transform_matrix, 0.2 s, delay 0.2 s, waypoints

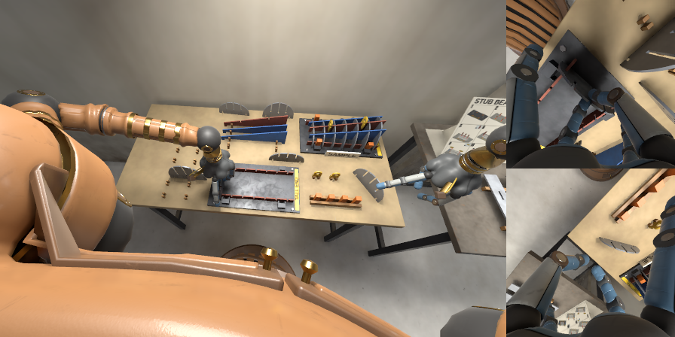R 517 -451 216, 0 0 -100, 97 23 0, 14, tips 0 -17 179, 146 0 158, 0 17 179, -143 0 160. L 426 262 61, 0 -2 -100, -20 98 -2, 0, tips 0 7 178, 117 0 177, 0 -10 178, -116 0 177. Base. Head 17 62. Camera 97 18 867, 45 14 -88, 29 -96 0
right matrix: -0.235 0.972 0.001 0.517 0.972 0.235 0.002 -0.451 0.002 0.001 -1.000 0.216; gripper: 0.014; thumb: 0.000 -0.017 0.179; index: 0.146 0.000 0.158; middle: 0.000 0.017 0.179; ring: -0.143 0.000 0.160
left matrix: -0.979 -0.203 0.001 0.426 -0.203 0.979 -0.020 0.262 0.003 -0.020 -1.000 0.061; gripper: 0.000; thumb: 0.000 0.007 0.178; index: 0.117 0.000 0.177; middle: 0.000 -0.010 0.178; ring: -0.116 0.000 0.177
base: 0.000 0.000 0.000
head: 0.297 1.075

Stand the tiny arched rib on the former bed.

right matrix: -0.241 0.971 0.004 0.518 0.971 0.241 -0.004 -0.451 -0.005 0.003 -1.000 0.216; gripper: 0.015; thumb: 0.000 -0.018 0.179; index: 0.145 0.000 0.158; ring: -0.147 0.000 0.156
left matrix: -0.979 -0.203 0.001 0.426 -0.203 0.979 -0.020 0.262 0.003 -0.020 -1.000 0.068; gripper: 0.001; thumb: 0.000 0.009 0.178; middle: 0.000 -0.012 0.178; ring: -0.116 0.000 0.176
base: 0.000 0.000 -0.001
head: 0.296 1.075
